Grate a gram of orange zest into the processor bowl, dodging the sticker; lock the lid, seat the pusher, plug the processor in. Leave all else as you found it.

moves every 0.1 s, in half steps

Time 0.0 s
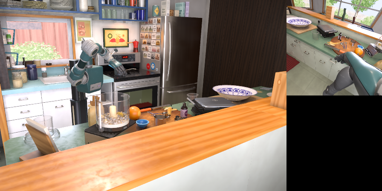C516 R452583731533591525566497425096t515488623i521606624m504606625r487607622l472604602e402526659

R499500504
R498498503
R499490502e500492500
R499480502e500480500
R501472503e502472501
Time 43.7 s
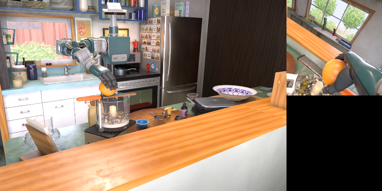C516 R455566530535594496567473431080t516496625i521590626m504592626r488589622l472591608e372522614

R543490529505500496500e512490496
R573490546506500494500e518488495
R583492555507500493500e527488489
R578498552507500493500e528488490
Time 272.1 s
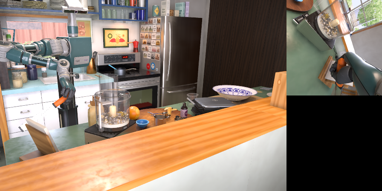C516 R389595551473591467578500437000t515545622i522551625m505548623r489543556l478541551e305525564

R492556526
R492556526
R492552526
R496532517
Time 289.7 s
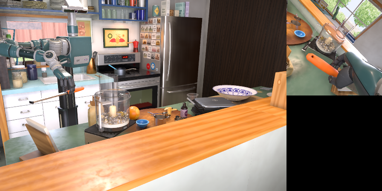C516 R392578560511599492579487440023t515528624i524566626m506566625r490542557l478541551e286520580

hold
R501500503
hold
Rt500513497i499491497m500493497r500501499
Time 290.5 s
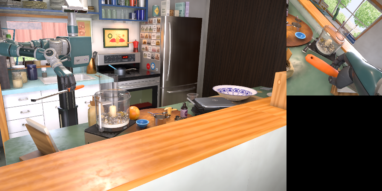C516 R393577560511599492579487440023t514527624i524565625m506565625r490543556l478541551e286520579

Rt502515496i499493498m500494498
hold
hold
hold
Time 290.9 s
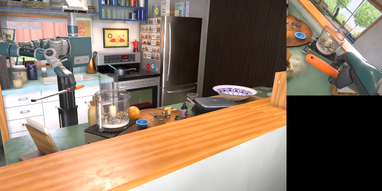C516 R393577560511599492579487440023t514527624i524565625m506565625r490543556l478541551e286520579

hold
hold
hold
hold
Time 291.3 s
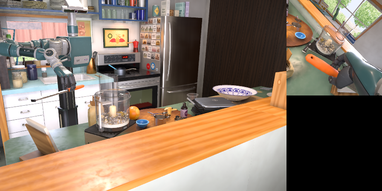C516 R393577560511599492579487440023t514527624i524565625m506565625r490543556l478541551e286520579

hold
hold
hold
hold
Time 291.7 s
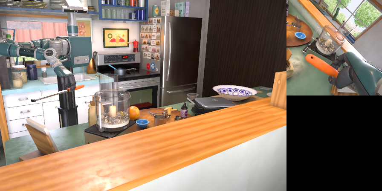C516 R393577560511599492579487440023t514527624i524565625m506565625r490543556l478541551e286520579

Rt503515496
B500501500
B502505500
B505512500
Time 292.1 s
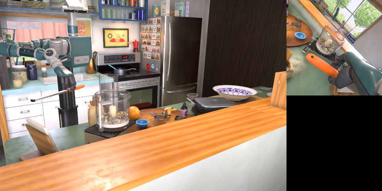C516 R393577560511599492579487440023t515527624i524565625m506565625r490543556l478541551e287520580

B508521500
B511530500
B514538500
B517545501
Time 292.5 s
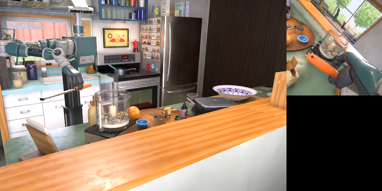C516 R402577566511599492579486440023t515527624i524565625m506565625r490543556l478541551e298520586

B519551501
B520556500
B522560500
B523562501
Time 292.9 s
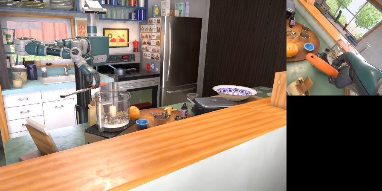C516 R427577581511599492579487440023t515527624i524565625m506565625r490543556l478541551e320520600

B524564501
B524564501
B524564500
B523562500
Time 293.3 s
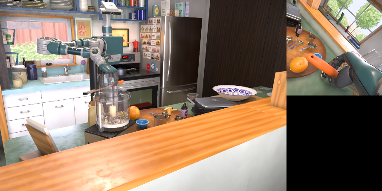C516 R450577595511599492579487440023t515527624i524565625m506565625r490543556l478541551e346520615

B521558500
B519553501
B518548501
B516542500
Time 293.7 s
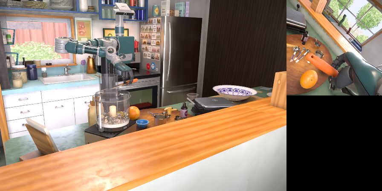C516 R475577610511599492579487440023t515527624i524565625m506565625r490543556l478541551e367520629

B513535500
B510527500
B507518500
B503509500
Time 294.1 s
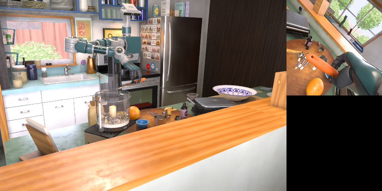C516 R486577617511599492579487440023t515527624i524565625m506565625r490543556l478541551e378520636

hold
hold
hold
hold
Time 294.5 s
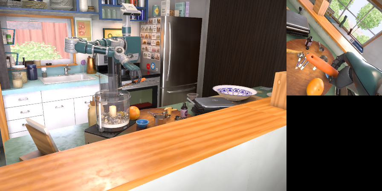C516 R485577617511599492579487440023t515527624i524565625m506565625r490543556l478541551e379520636

hold
hold
hold
hold
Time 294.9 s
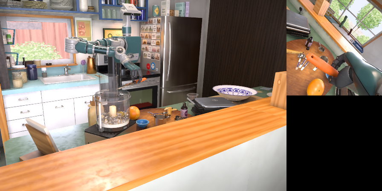C516 R486577618511599492579487441023t515527624i524565625m506565625r490543556l478541551e379520636

hold
hold
hold
hold
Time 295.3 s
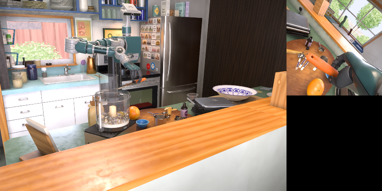C516 R486577618511599492579487440023t515527624i524565625m506565625r490543556l478541551e379520636

hold
hold
hold
hold
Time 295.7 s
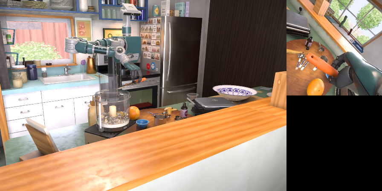C516 R486577618511599492579487440023t515527624i524565625m506565625r490543556l478541551e379520636

hold
hold
hold
hold
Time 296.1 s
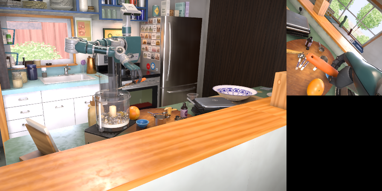C516 R486577618511599492579487440023t515527624i524565625m506565625r490543556l478541551e379520636

hold
hold
hold
hold
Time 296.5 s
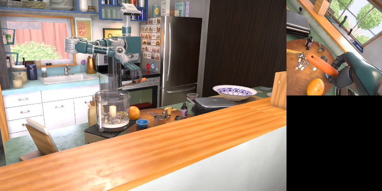C516 R486577618511599492579487440023t515527624i524565625m506565625r490543556l478541551e379520636

hold
hold
hold
hold
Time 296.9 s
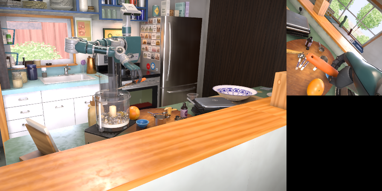C516 R486577618511599492579487440023t515527624i524565625m506565625r490543556l478541551e379520636

hold
hold
hold
hold
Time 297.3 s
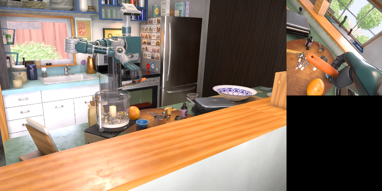C516 R486577618511599492579487440023t515527624i524565625m506565625r490543556l478541551e379520636

hold
hold
hold
hold
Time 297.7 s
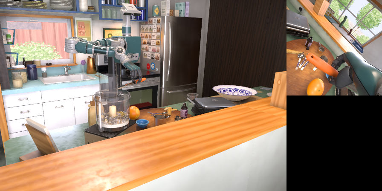C516 R486577618511599492579487440023t515527624i524565625m506565625r490543556l478541551e379520636

hold
hold
hold
hold
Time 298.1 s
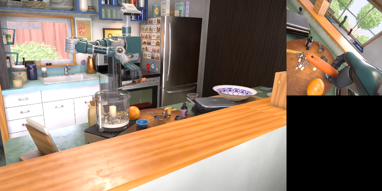C516 R486577618511599492579487440023t515527624i524565625m506565625r490543556l478541551e379520636

hold
hold
hold
hold
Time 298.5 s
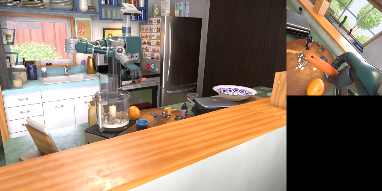C516 R486577618511599492579487440023t515527624i524565625m506565625r490543556l478541551e379520636

hold
Rt501515496
hold
hold
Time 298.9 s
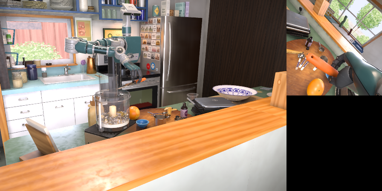C516 R486577618511599492579487440023t515527624i524565625m506565625r490543556l478541551e379520636

hold
hold
hold
hold
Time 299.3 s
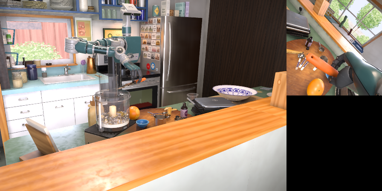C516 R486577618511599492579487440023t515527624i524565625m506565625r490543556l478541551e379520636

hold
hold
hold
hold
